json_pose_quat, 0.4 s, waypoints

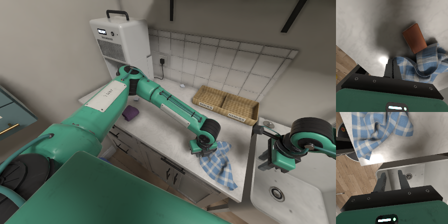R 428 -256 108, 1 1 -100, 99 -16 1, 35. L 413 -22 13, 1 -1 -100, 54 -84 2, 2. Base. Head 22 46. Camera 130 28 577, 64 26 -72, 37 -93 0
{"right": {"position": [0.428, -0.256, 0.108], "rotation": [0.000, 0.762, 0.647, 0.006], "gripper": 0.035}, "left": {"position": [0.413, -0.022, 0.013], "rotation": [0.007, 0.960, 0.280, 0.004], "gripper": 0.002}, "base": [0.000, 0.000, 0.000], "head": [0.384, 0.803]}

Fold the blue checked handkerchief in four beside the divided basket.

{"left": {"position": [0.422, 0.008, 0.040], "rotation": [0.002, 0.943, 0.334, 0.004], "gripper": 0.000}, "head": [0.382, 0.803]}
